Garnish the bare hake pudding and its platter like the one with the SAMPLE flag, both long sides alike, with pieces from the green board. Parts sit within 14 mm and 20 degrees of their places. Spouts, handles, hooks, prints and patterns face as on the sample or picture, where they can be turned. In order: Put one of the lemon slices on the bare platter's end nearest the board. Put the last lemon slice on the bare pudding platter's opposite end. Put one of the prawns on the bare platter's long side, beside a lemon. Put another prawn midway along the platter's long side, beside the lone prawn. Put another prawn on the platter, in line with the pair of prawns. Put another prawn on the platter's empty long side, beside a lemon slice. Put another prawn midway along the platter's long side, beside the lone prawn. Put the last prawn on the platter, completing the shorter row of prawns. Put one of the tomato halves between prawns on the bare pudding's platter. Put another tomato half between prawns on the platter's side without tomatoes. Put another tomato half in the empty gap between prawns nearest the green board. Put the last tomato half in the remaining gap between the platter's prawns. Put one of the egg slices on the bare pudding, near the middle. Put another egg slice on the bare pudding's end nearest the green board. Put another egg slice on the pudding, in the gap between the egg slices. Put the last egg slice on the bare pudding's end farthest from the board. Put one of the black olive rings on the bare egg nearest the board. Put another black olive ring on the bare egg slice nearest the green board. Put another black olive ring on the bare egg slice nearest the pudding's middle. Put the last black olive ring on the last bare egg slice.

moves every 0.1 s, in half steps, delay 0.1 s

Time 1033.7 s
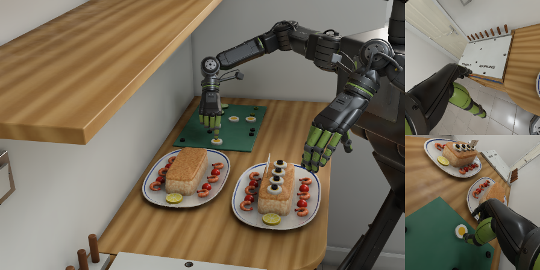C525 R506697676500600499498499400033t515514624i515580626m506544574r490540566l478539559e572626716 L565633505500600500585500553096t515512623i521394624m504394625r487393622l472396602e640611469

R503514514
R501502503500502500500
hold
hold
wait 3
R501496496
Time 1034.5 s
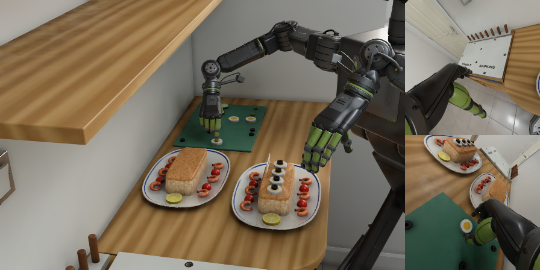C525 R506700679500600499495499400033t515514624i515580626m506544574r490540566l478539559e572626716 L565633505500600500585500553096t515512623i521394624m504394625r487393622l472396602e640611469

hold
hold
R502498501
hold
R500500500
R498504499
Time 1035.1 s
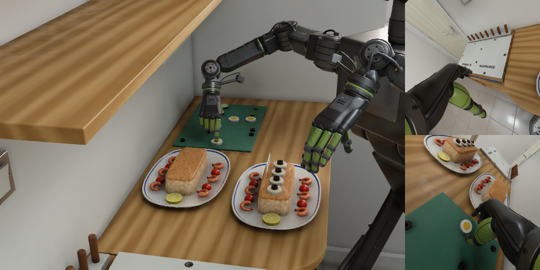C525 R506700679500600499495499400033t515514624i515580626m506544574r490540566l478539559e572626716 L565633505500600500585500553096t515512623i521394624m504394625r487393622l472396602e640611469

R498508499
R497508501
R500508500
R503508499
R503508499
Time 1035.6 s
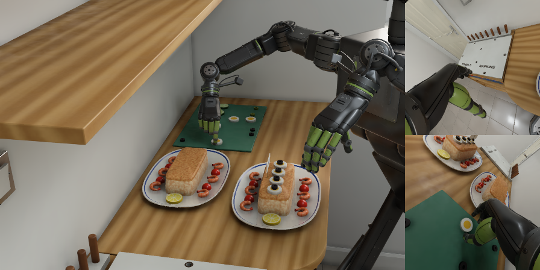C525 R505703679501600499495499400033t515514624i515580626m506544574r490540566l478539559e570626715 L565633505500600500585500553096t515512623i521394624m504394625r487393622l472396602e640611469

R502508501
R503508499
R503508499
R503510499
R502510501
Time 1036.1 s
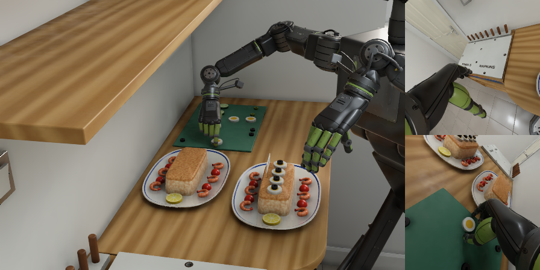C525 R505705679501600499495499400033t515514624i515580626m506544574r490540566l478539559e569626715 L565633505500600500585500553096t515512623i521394624m504394625r487393622l472396602e640611469

R502496501i500501500
hold
hold
hold
hold
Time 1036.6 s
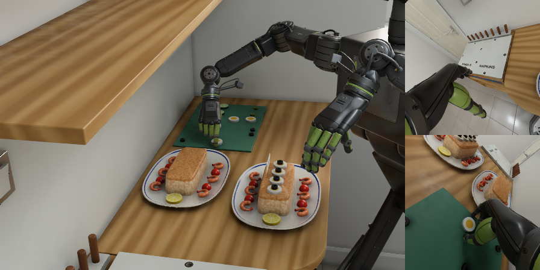C525 R505705679501600499495499400033t515514624i515580626m506544574r490540566l478539559e569626715 L564633505500600500585500553096t515512623i521394624m504394625r487393622l472396602e640611469

hold
Rt500505500i500495500
hold
R502500501t500505500i500495500
Rt500504500i500494500
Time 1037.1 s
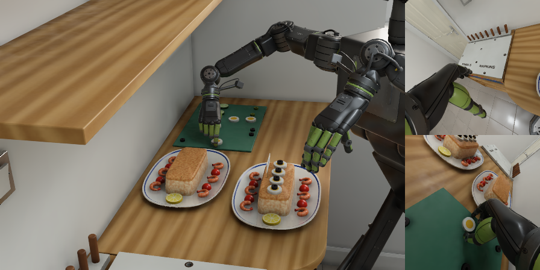C525 R505705679500600499495499400028t515517625i515577626m506544574r490540566l478539559e569626715 L565633505500600500585500553096t515512623i521394624m504394625r487393622l472396602e640611469

Rt500504500i500494500
Rt500504500i500493500
Rt499504500i500493500
Rt500500499i501496499
Rt500502500i501495499m500500499r500500499l501500499
